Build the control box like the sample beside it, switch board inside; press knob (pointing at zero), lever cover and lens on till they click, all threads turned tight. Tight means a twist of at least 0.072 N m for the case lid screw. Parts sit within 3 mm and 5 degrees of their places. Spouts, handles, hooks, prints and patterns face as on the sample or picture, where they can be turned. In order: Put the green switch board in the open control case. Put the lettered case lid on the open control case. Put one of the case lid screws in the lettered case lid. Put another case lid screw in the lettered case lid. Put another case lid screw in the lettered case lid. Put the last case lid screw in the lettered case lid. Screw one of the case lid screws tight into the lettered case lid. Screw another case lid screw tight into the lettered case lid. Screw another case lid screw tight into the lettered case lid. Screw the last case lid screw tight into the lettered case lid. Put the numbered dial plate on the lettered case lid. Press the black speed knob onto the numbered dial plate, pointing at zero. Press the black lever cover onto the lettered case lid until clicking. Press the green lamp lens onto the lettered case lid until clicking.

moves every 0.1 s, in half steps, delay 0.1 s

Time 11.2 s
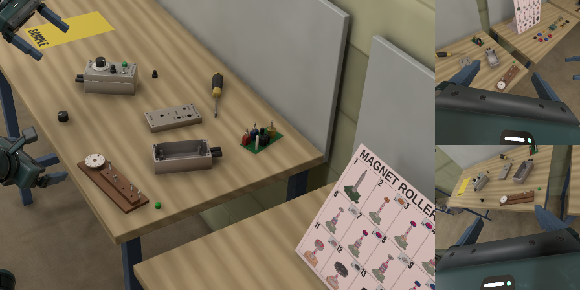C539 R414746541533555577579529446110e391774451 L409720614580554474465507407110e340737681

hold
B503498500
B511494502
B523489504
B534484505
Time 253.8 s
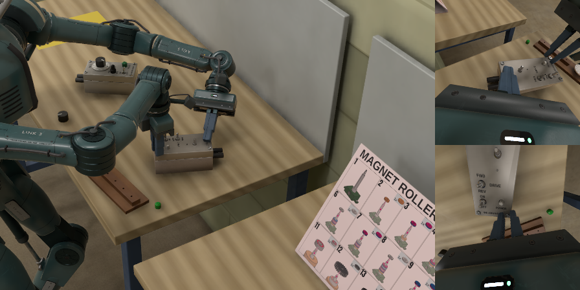C539 R468795606500600500554500416013e441736536 L498792616482554418402501522000e438760689

R502502499501388502500
R502502499503388501500
R501500502502388499500
R503500501500388500500
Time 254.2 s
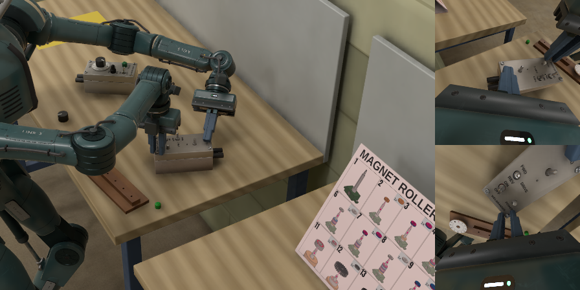C539 R468795606500600500599500483013e441736536 L498792616482554418402501522000e438760689

R503502501500388500500
R502502499501388502500
R502502499501388502500
R502500499500388500500
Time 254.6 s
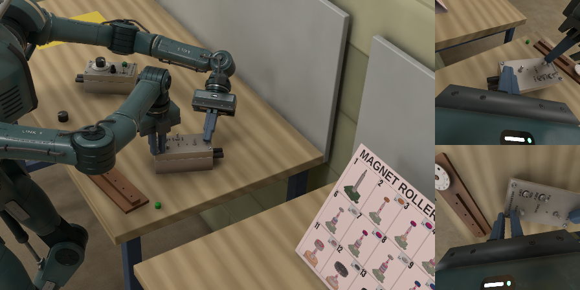C539 R468795606500600500572500569013e441736536 L498792616482554418402501522000e438760689

R501500502500388500500
R501502502501388502500
R501502502501388502500
R502502499500388500500
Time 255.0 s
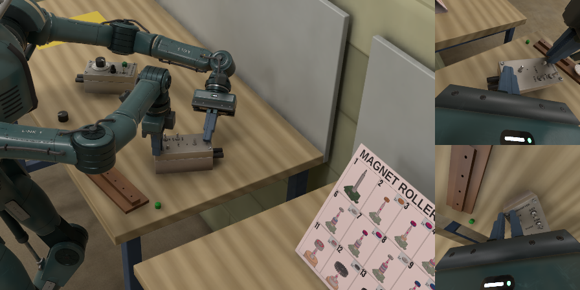C539 R468795606500600500497500600013e442735536 L498792616482554418402501522000e438760689

R502500499502388499500
R502500499501388502500
R503502501501396502500
R501502502500434500500
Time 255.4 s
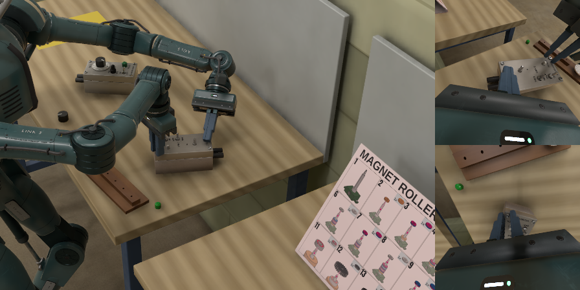C539 R468794606500600500431500573013e442735536 L498792616482554418402501522000e438760689

R500502500500476500500
hold
R503502501500500500496
hold
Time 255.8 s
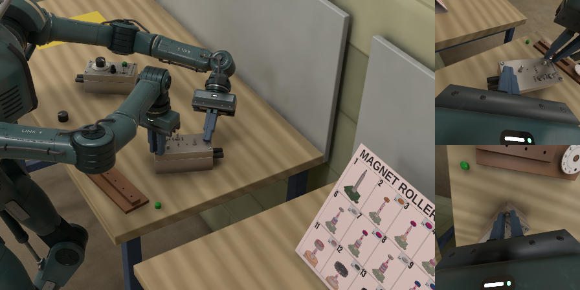C539 R468795606500600500413500550013e442735536 L498792616482554418402501522000e438760689

R503500501500500500497
hold
hold
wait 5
R503500501500546500500
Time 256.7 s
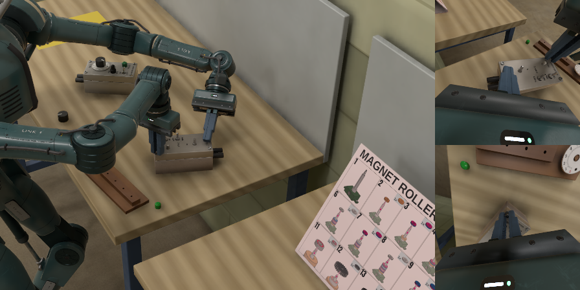C539 R468795606500600500413500550008e442735536 L498792616482554418402501522000e438760689

R503500501500592500500
R503500501500610500500
R503500501500612500500
R503500501498614501500
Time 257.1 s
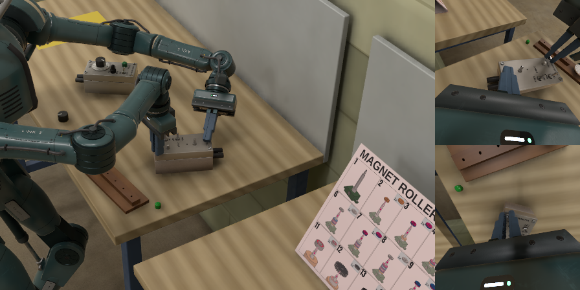C539 R468795606500600500451500587008e442735536 L498792616482554418402501522000e438760689

R503500501498612501500
R503500501499612498500
R502500499499612498500
R502500499500612500500
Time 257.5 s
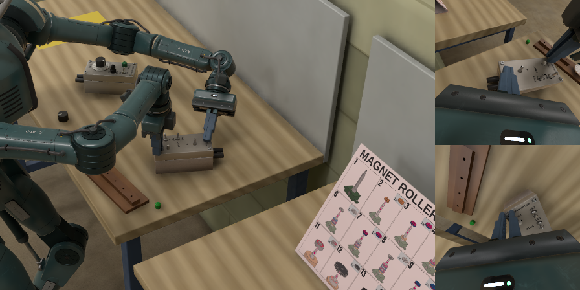C539 R468795606500600500532500595008e442736536 L498792616482554418402501522000e438760689

R502500499498612501500
R502500499498612501500
R501500502500612500500
R500500500500612500500
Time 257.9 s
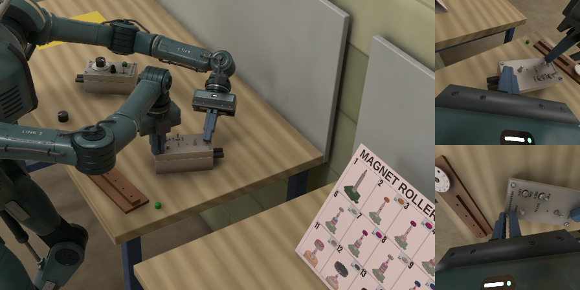C539 R468795606500600500591501541008e441736536 L498792616482554418402501522000e438760689

R500500500498612501500
R500500500498612501500
R500500500497612499500
R500500500499612498500
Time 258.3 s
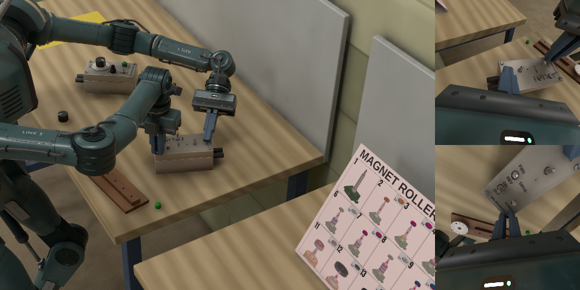C539 R468795606499600500591500460008e441736536 L498792616482554418402501522000e438760689

R500500500500612500500
R502500499500612500500
R502500499498612501500
R503500501498614501500
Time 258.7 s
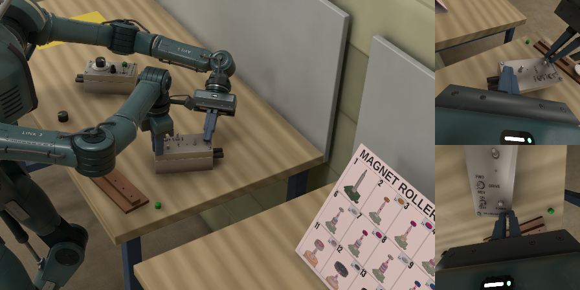C539 R468795606500600500532500405008e441737536 L498792616482554418402501522000e438760689

R501500502498612501500
R501500502500612500500
R503500501500612500500
R502500499500612500500
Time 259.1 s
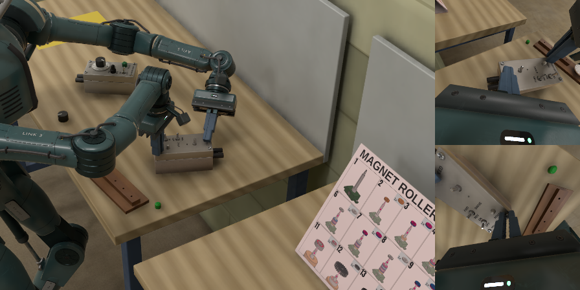C539 R468795606500600500451500413008e441738536 L498792616482554418402501522000e438760689

R502500499497612499500e501496502
R503500501498612501500
R503500501498606501505
R503500501500566500500
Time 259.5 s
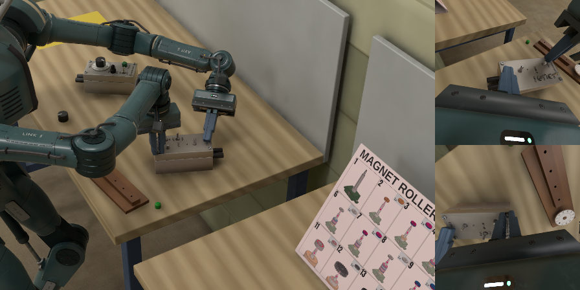C539 R468795606500600500401500487009e441738536 L498792616482554418402501522000e438761690

R500500500500524500500
hold
R502502499
hold
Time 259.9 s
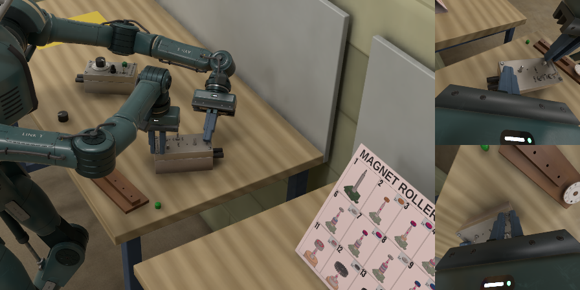C539 R468794606500600500400500507013e441738536 L498792616482554418402501522000e438761690

hold
hold
hold
R500502500
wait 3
R503502501500454500500
R503502501500408500500
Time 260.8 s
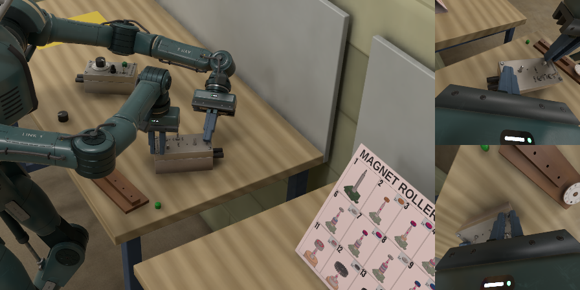C539 R468795606500600500400500494013e441738536 L498792616482554418402501522000e438761690

R501502502500390500500
R500502500501388502500
R502500499501388502500
R502500499502388499500
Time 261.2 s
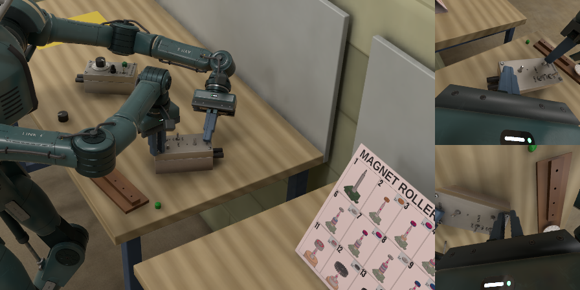C539 R468795606499600500429499430013e441737536 L498792616482554418402501522000e438761690

R503502501502388499500
R503502501500388500500
R503500501500388500500
R500500500501386502500
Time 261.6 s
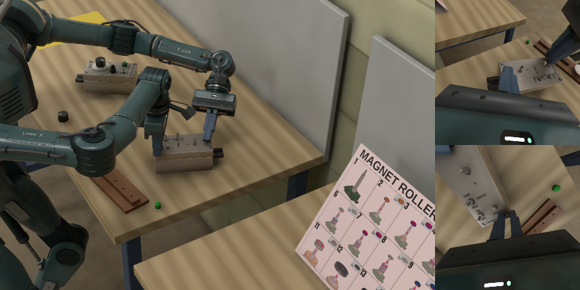C539 R468795606500600500504500400013e441737536 L498792616482554418402501522000e438761690

R500502500501386502500
R502502499500388500500
R503500501500388500500
R503500501501388502500
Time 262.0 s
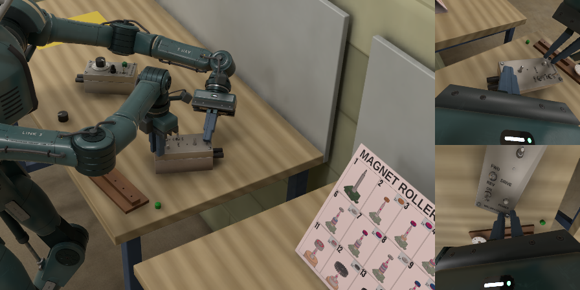C539 R468795606500600499583500444013e442736536 L498792616482554418402501522000e438761690

R500502500501388502500
R502502499503388501500
R503502501502388499500
R503502501500388500500
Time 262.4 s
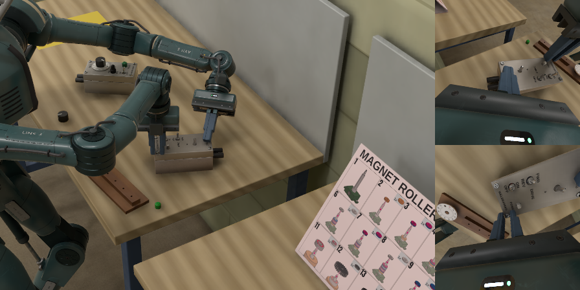C539 R468795606500600500599500514013e441736536 L498792616482554418402501522000e438761690

R501502502500388500500
R500500500501388502500
R502500499501388502500
R502500499500388500500
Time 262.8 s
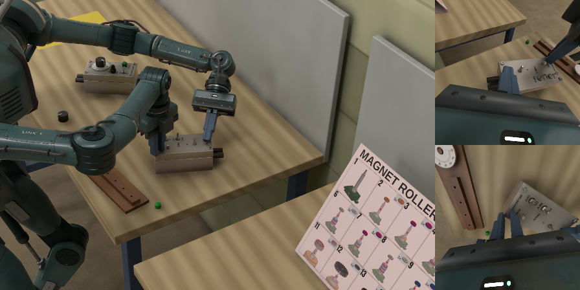C539 R468795606500600500556500583013e442736536 L498792616482554418402501522000e438761690

R503502501500388500500
R503502501501388502500
R501502502501390502500
R500502500500388500500
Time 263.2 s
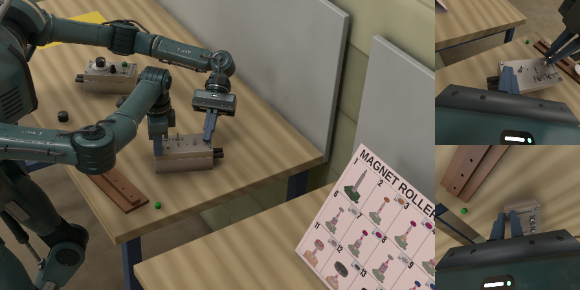C539 R468795606500600500477500597013e442736536 L498792616482554418402501522000e438761690

R502502499500388500500
R503500501501396502500
R503500501501434502500
hold
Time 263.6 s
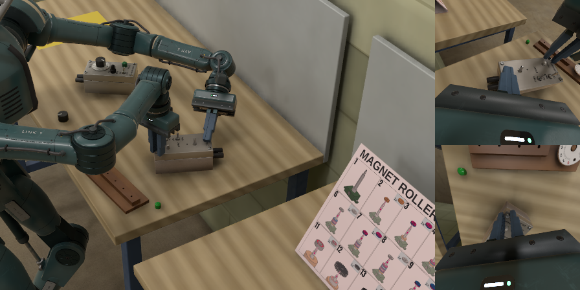C539 R468795606499600500416500554013e442736536 L498792616482554418402501522000e438761690

R502502499500496500500
R502502499500500500487
hold
hold
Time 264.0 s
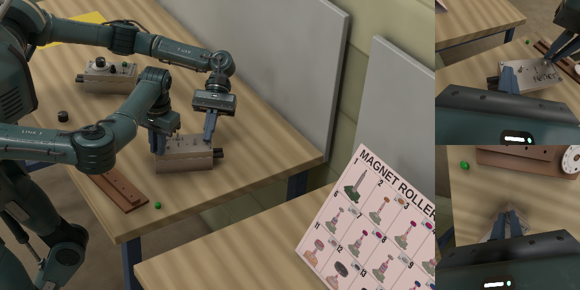C539 R468795606500600500413500550009e442736536 L498792616482554418402501522000e438761690

hold
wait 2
R501502502500546500500
R501502502500592500500
R503502501500610500500
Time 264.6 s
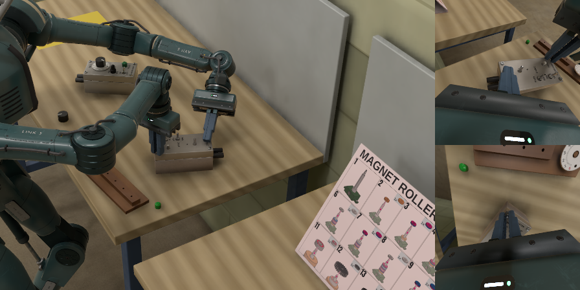C539 R468795606500600500421500561008e442736536 L498792616482554418402501522000e438761690

R502502499499610498500
R502502499497612499500
R502502499498612501500
R503502501500612500500
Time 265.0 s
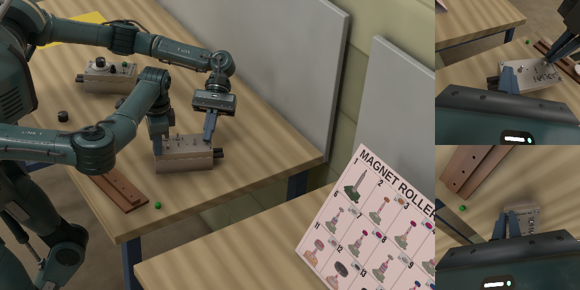C539 R468795606500600500490500600008e442736536 L498792616482554418402501522000e438761690

R502502499500612500500
R502502499498612501500
R502502499498610501500
R502502499498610501500
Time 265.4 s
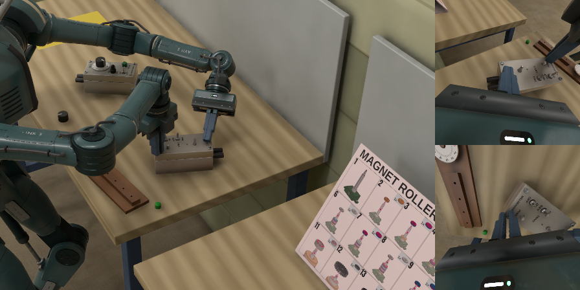C539 R468795606500600500574500567008e441736536 L498792616482554418402501522000e438761690

R502502499498612501500
R502500499497612499500
R500500500497612499500
R500500500500612500500
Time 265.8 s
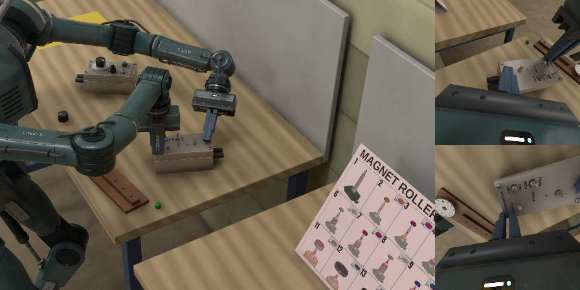C539 R468795606500600500600500501008e441737536 L498792616482554418402501522000e438761690

R500500500500612500500
R500500500498612501500
R501500502498612501500
R500500500498610501500
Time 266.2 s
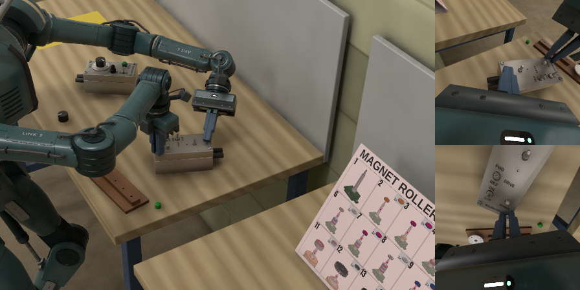C539 R468795606500600500568500427008e441737536 L498792616482554418402501522000e438761690

R500500500500612500500
R500500500500612500500
R500500500498612501500
R501500502498612501500
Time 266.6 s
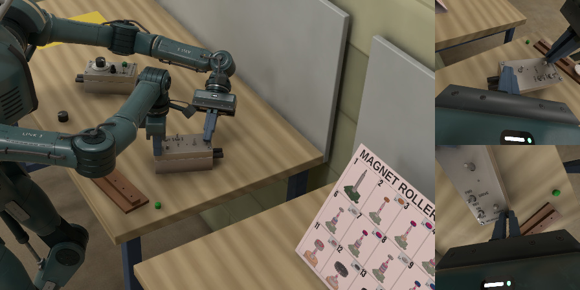C539 R468795606500600500482500402008e441738536 L498792616482554418402501522000e438761690

R503500501498612501500e500492500
R502500499500612500500
R502500499500606500500
R502500499500570500500
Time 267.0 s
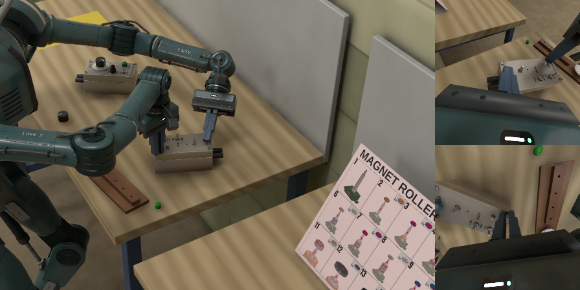C539 R468795606500600500422500438008e442737536 L498792616482554418402501522000e438762690

R503502501500532500500
hold
hold
hold
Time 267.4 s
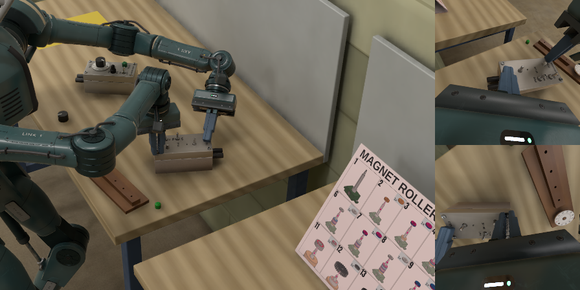C539 R468795606500600500406500466008e441737536 L498792616482554418402501522000e438761690

R503502501500502500510
R503502501500502500507
hold
hold
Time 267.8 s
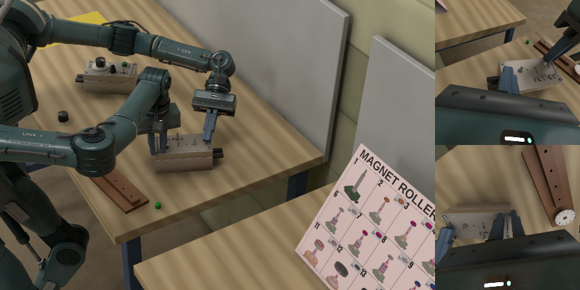C539 R468795606500600500405500467015e441737536 L498792616482554418402501522000e438761690

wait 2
R502500499 L499514503
R502498499 L499510503
R502494499 L499498503
R500490500500498500500 L499486503504500500500
R500480496501494497500 L494470501506500499500
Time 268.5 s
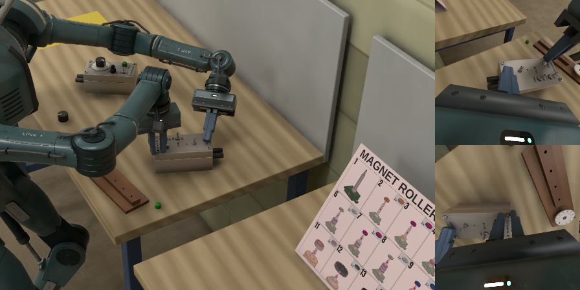C539 R468794606500600500406500467015e441736536 L498792616482555419402500522000e439761690

R499470487502490495500 L483462498511500499500
R502466467502484492500 L463466495518498499500
R501468444503478489500 L442472495522496499540
R502474421506472485500 L421484494527496499540
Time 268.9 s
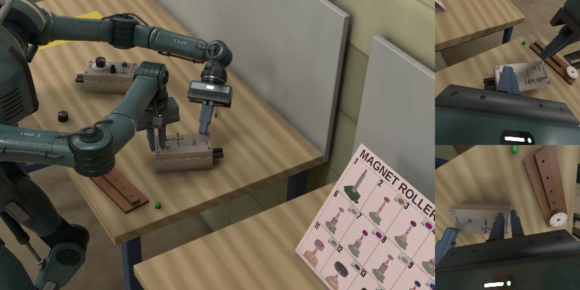C539 R468789603504600501408504460015e441733531 L494785616483562423402499521000e438757694

R503478407505470484500 L407492492531496499540
R503482398503470485500 L398498490534496499540
R502486396502470483500 L397500491535496497540
R502488393501470481500 L397504491535494497537
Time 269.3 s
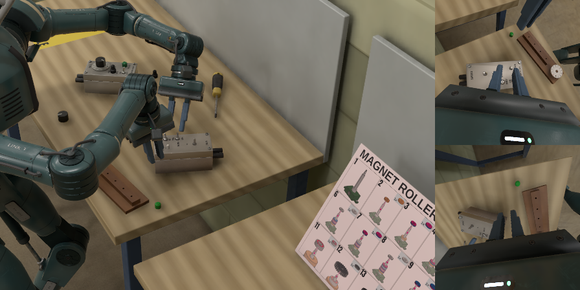C539 R469783581516599507422517440015e431731504 L472783614487580441401496516031e433750705

R502486393501470481500 L398508490533494498500
R503486395499470482500 L397514491533494498500
R504488400497472483500 L397518491535494497500
R502490414498476485500 L399522492535494497500
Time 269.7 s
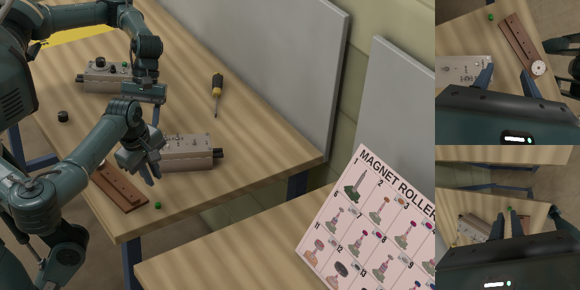C539 R469780560526596512438526426015e419732488 L453785612492591460401496511062e434747705

R502490430498480488500e438496454 L404524492532494496500
R502494453498486492500 L415534492532492496500
R502496474500492496500 L431542495532492496500
R501500490 L453548498528494496500
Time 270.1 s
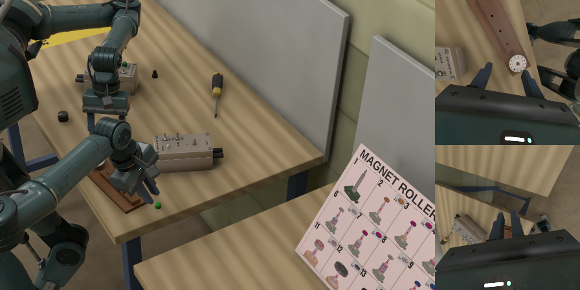C539 R470778545533593515453530417015e405732478 L433790610497598483400498505063e441745694

R501500497 L474544498519496496500
L487536498512498498500
L495524498
L499512498503500501500
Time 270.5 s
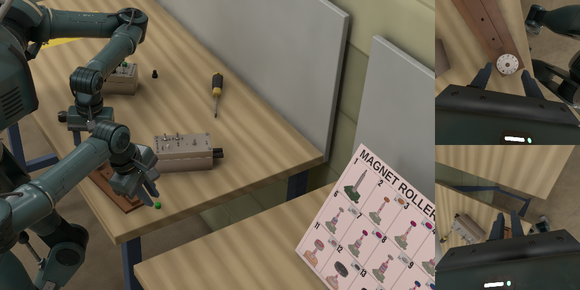C539 R470778544534593516454531417015e404732477 L426800610500600499400500502063e445749683

hold
hold
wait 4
R498498501
hold
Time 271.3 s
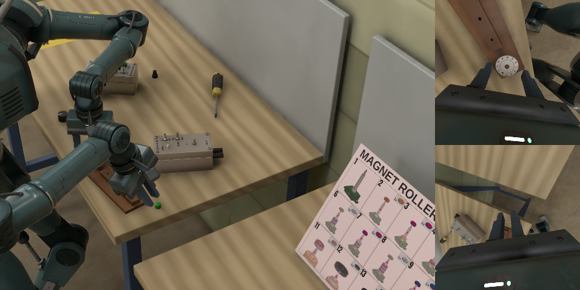C539 R470778544534593516454531417015e404732477 L426801610500600500400500502063e445749682

hold
hold
L500502500
L500504500
L502510499
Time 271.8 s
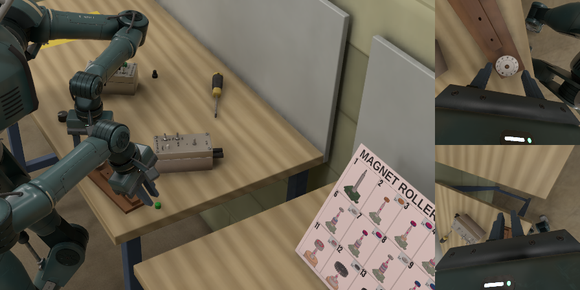C539 R469778544534593516454531417015e404732477 L426801610500600500400500502063e445749683

L502514499
L502514499
L502514499
L500512500
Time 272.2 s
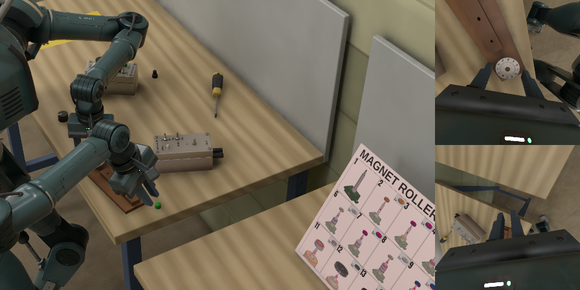C539 R469778544534593516454531417015e404732477 L426804609500600500400500502063e445750683

L500508500
hold
L500500500
L500500500499500498496
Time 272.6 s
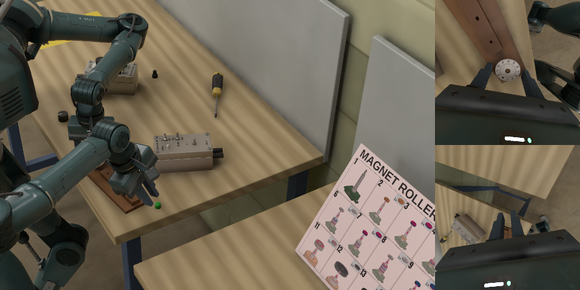C539 R469778544534593516454531417015e404732477 L426806609500600500400500502063e445751683

hold
hold
L500500500501500502496
hold
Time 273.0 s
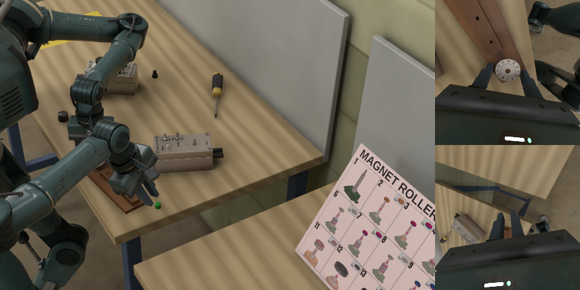C539 R469778544534593516454531417015e404732477 L426806609500600500400500502055e445751683

L500498500500500500496
hold
L500500500500500500496
hold
hold
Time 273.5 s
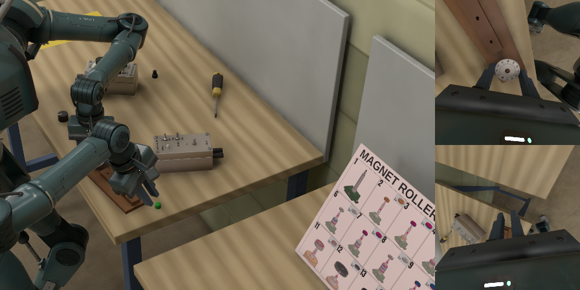C539 R469778544534593516454531417015e404732477 L426805609500600500400500502051e445751683

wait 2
L500496500
L500492500
L500486500
L500482500500498500500e504482500
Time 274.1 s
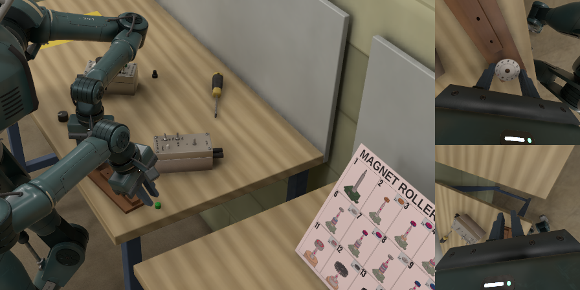C539 R469778544534593516454531417015e404732477 L426804609500600500400500502051e445750683

L505478502500494500500
L512476500500490500500
L522476502500482500500
L529478502500474500500
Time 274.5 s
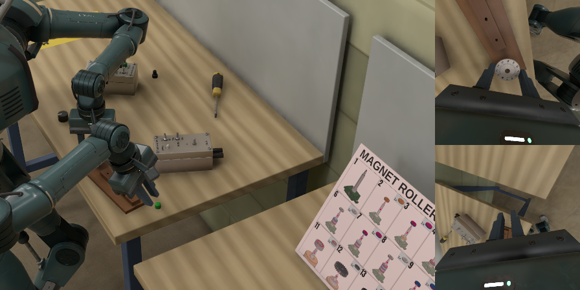C539 R469778544534593516454531417015e404732477 L429799610500600500400500494051e445747683

L533482502500468500500
L538484502500464500500
L540486503500462500500
L541484504500462500500
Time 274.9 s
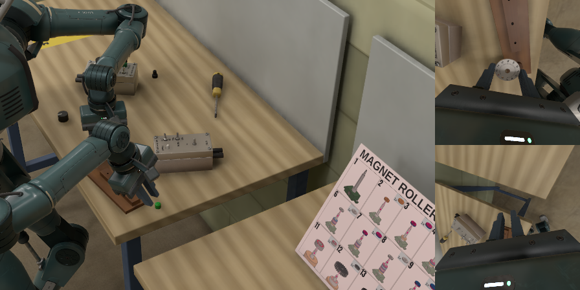C539 R469778544534593516454531417015e404732477 L436795610500600499405500468051e445745685

L539484504502464499500
L539484504502464499500
L540484503499464498500
L540484503499462498500
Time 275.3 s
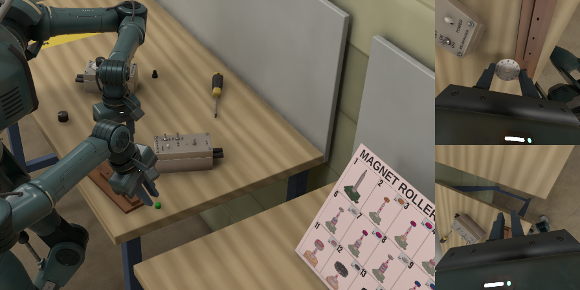C539 R469778544534593516454531417015e404732477 L445792611500600500418500443051e445743686

L540484503500462500500
L540484503500464500500
L539486504500464500500
L539486504500462500500
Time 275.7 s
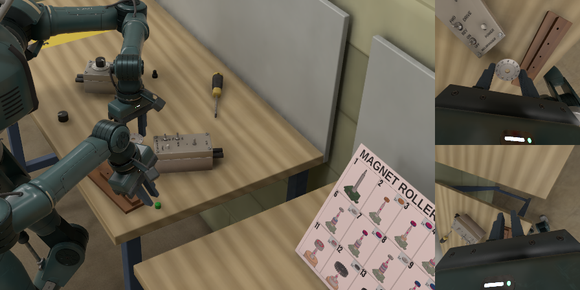C539 R469778544534593516454531417015e404732477 L454788612500600500437500423051e445742687

L540486503500462500500
L540486503502464499500
L540490503502464499500
L540494503500464500500
